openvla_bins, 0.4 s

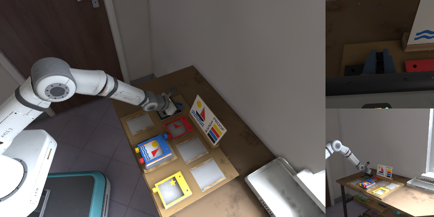R 96 -14 929, 70 8 70, 45 72 -53, 13. Base. Camera 1548, 0 -59 -81

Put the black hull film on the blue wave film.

126 117 104 128 128 128 0 128 128 128
